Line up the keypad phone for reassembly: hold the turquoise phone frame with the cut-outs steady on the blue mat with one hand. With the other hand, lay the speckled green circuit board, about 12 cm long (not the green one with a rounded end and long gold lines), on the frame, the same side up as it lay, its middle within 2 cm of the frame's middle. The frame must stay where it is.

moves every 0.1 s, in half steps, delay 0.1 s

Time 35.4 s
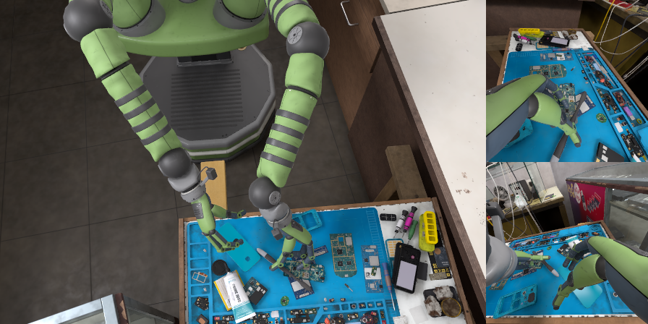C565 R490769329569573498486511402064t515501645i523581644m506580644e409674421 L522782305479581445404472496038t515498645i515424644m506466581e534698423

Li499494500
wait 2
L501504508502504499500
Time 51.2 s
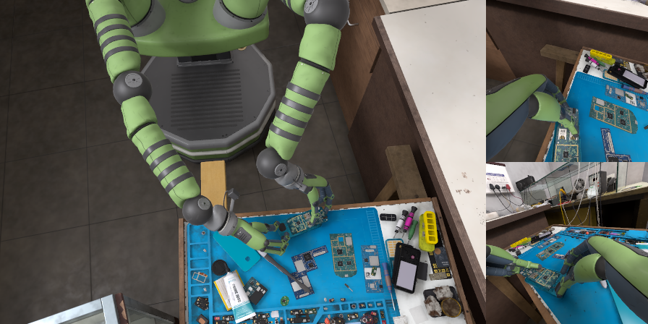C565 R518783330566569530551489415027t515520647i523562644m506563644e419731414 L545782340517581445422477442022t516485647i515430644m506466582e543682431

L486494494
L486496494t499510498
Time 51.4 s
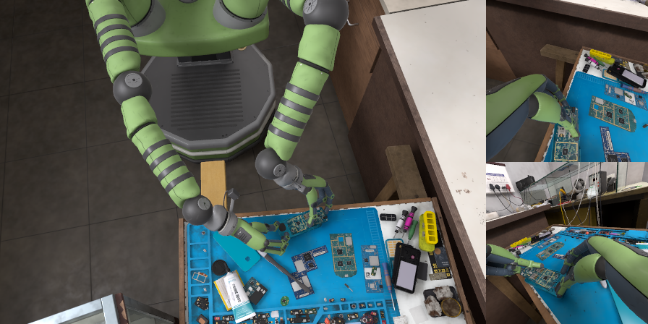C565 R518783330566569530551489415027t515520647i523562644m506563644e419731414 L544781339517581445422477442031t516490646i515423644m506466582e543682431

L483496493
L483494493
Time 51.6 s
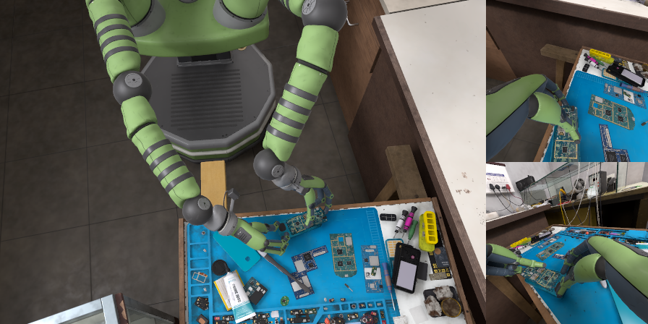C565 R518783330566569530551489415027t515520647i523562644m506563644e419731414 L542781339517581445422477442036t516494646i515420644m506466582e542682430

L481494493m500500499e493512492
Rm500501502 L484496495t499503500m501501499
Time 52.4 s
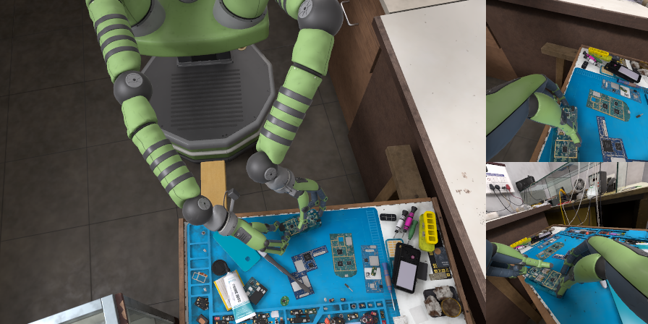C565 R518783330566569530551489415027t515519647i523562644m506563644e419731414 L539781337517581445421477442039t516498646i515420644m507467582e540684429

L510500505
L513500506
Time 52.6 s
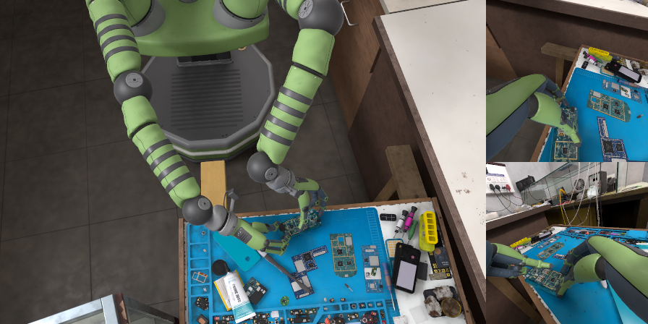C565 R518783330566569530551489415027t515519647i523562644m506563644e419731414 L539781337517581445421477442039t516498646i515420644m507467582e540684429

L513500506
L513500506
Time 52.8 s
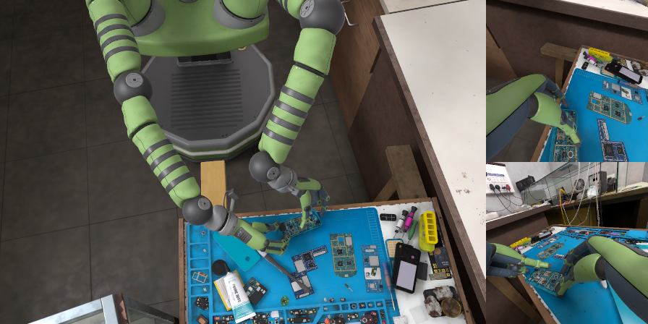C565 R518783330566569530551489415027t515519647i523562644m506563644e419732414 L541781338517581445421477442039t516498646i515420644m507467582e541684429

L515496508
L518494509
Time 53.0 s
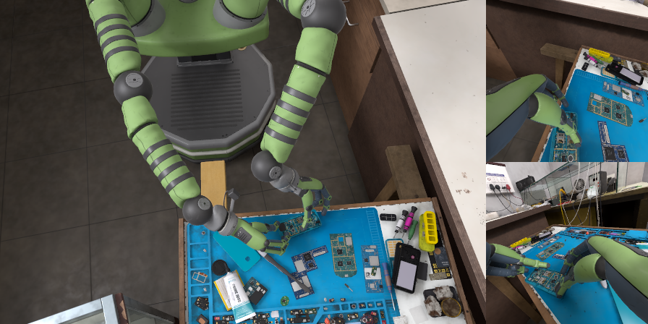C565 R518783330566569530551489415027t515519647i523562644m506563644e419732414 L542781338517581445421477442039t516498646i515420644m507467582e542683430

hold
Rm499501500
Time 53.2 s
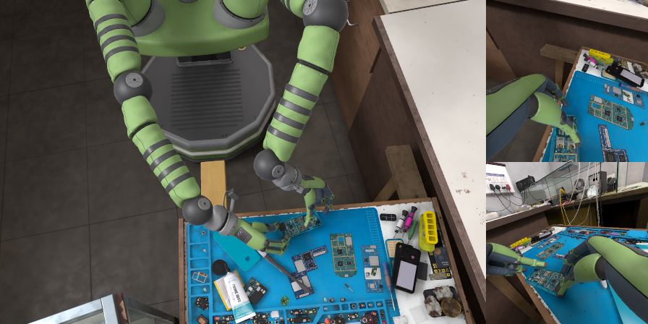C565 R518783330566569530551489415027t515519647i523562644m506563644e419732414 L544781339517581444421477442039t516498646i515420644m507467582e543682431

L501498502
hold
Rm500501500
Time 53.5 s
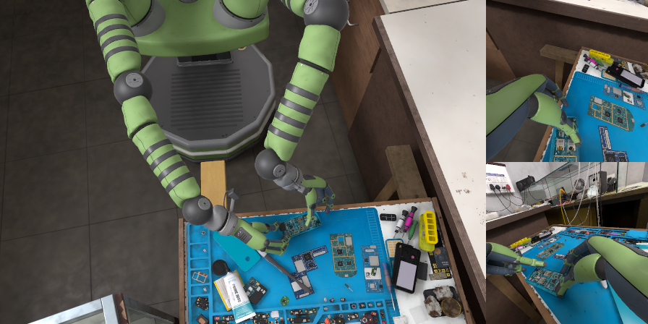C565 R518783330566569530551489415027t515520647i523562644m506563644e419732414 L544781339517581445421477442039t516498646i515420644m507467582e543682431

hold
R497496503 L503488503
R497488503 L508478504
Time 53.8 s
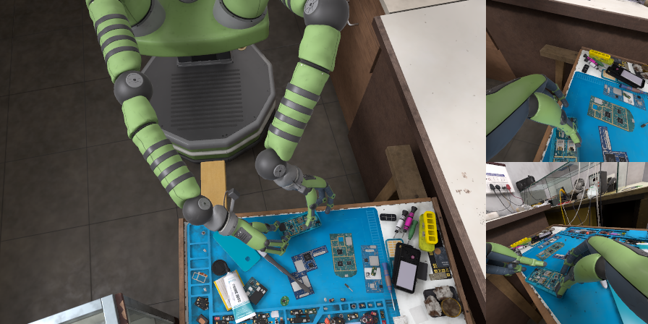C565 R518783330566569530551489415027t515520647i523562644m506563643e419731414 L544781339517581445421477442039t516498646i515420644m507467582e543682431

R497474503t499496499 L514460510
R495460504m500500501 L519448515
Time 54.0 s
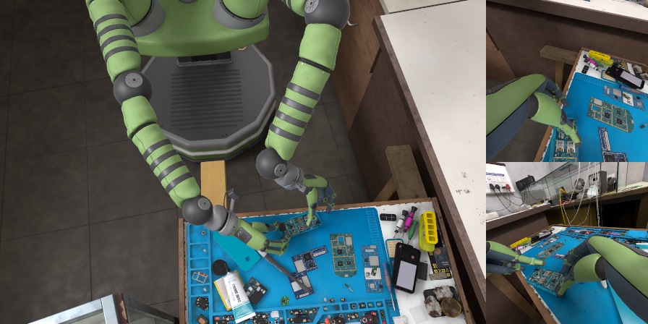C565 R518783330565569530551489415028t515519647i523562644m506563643e419731414 L545780339517581445422477442039t516498646i515420644m507467582e544681432

R489442504t500499500m500499500 L526438521
R480430504t501500500 L531432524
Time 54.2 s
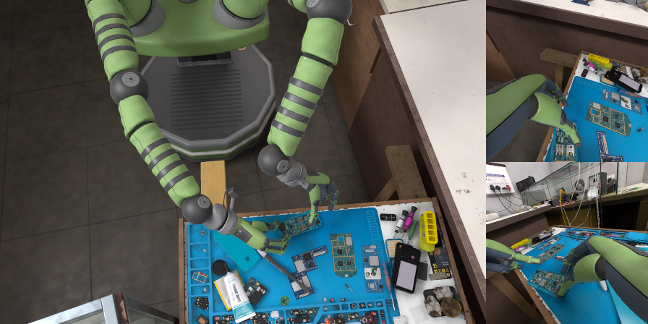C565 R517779330565569530551489415029t515519647i523562644m506564644e415727412 L547774341517581444422477442039t516498646i515420644m507467582e546676435

R471422507t500501500 L532432528
R462422506 L533432530
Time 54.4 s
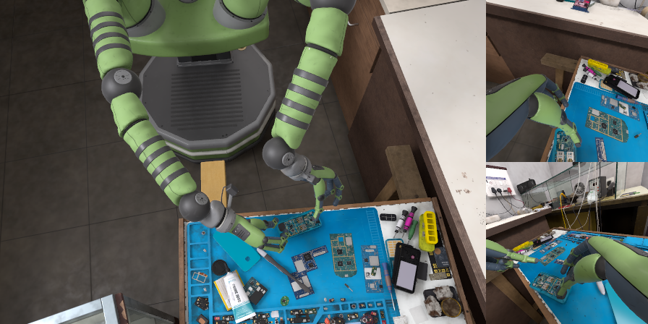C565 R516774330565569530551489415028t515519647i523562644m506563644e412724412 L549770342517581444421477442039t516498646i515420644m507467582e547674437

R458430507e439454488 L530440528
R458442507 L525450526
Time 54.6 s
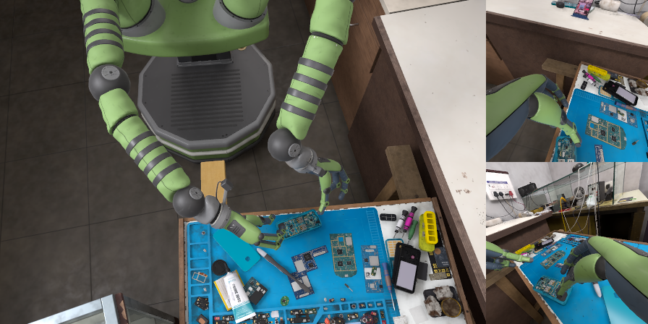C565 R512765331565569530551489415028t515519647i523562644m506563644e403715410 L553762345517581444421477442039t516498646i515420644m507467582e549667442

R466460507 L517464520
R476474503 L511476515
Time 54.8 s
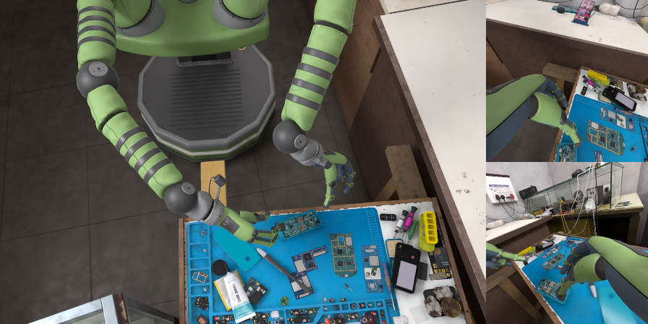C565 R509761331565569530551489415027t515520647i523562644m506563644e398712409 L555758347517581444421477442039t516498646i515420644m507467582e550665445

R489488504 L507486508
hold
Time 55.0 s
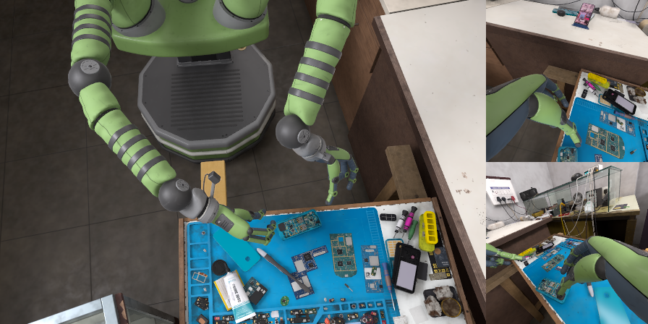C565 R507759331565569530551489415027t515520647i523562644m506563644e397711409 L556756349517581444421477442039t516498646i515420644m507467582e551663446

hold
hold
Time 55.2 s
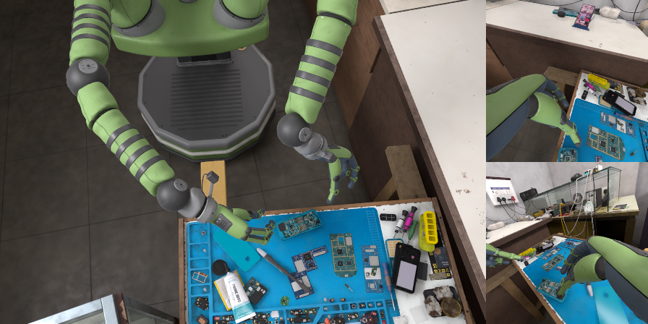C565 R507759331565569530551489415027t515520647i523562644m506563644e397711409 L557756349517581445421477442039t516498646i515420644m507467582e551663446

hold
hold
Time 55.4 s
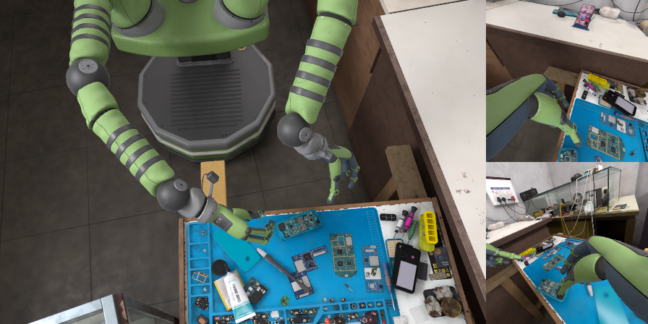C565 R507759331565569530551489415027t515520647i523562644m506563644e397711409 L557756349517581445422477442039t516498646i515420644m507467582e551663446

hold
hold
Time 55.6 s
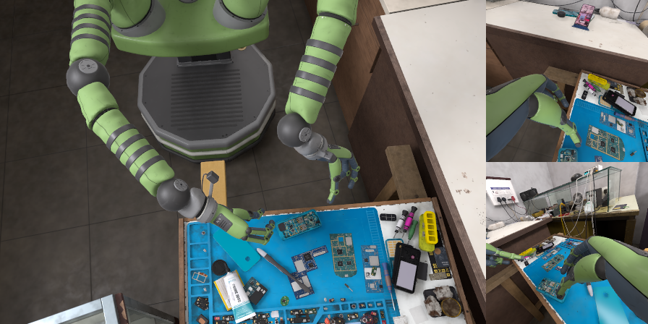C565 R507759331565569530551489415027t515520647i523562644m506563644e397711409 L557756349517581445422477442039t516498646i515420644m507467582e551663446

hold
hold
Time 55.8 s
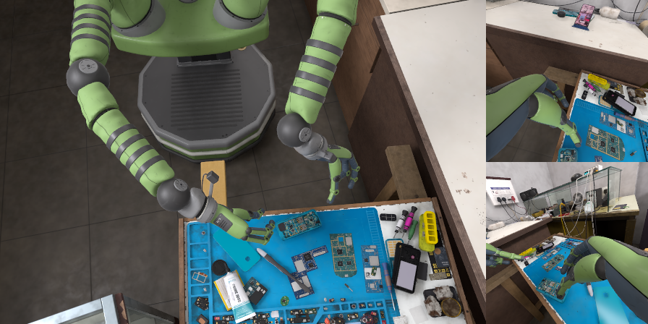C565 R507759331565569530551489415027t515520647i523562644m506563644e397711409 L557756349517581445421477442039t516498646i515420644m507467582e551663446

hold
hold
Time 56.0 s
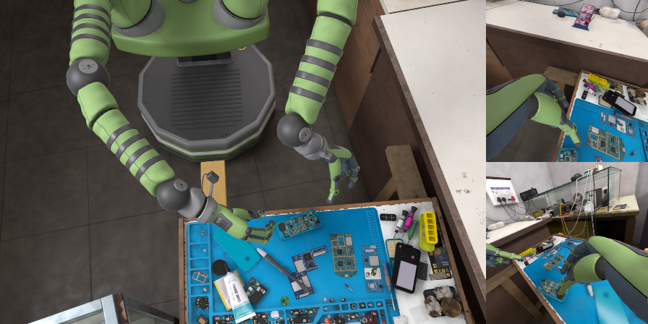C565 R507759331565569530551489415027t515520647i523562644m506563644e397711409 L557756349517581445421477442039t516498646i515420644m507467582e551663446

done
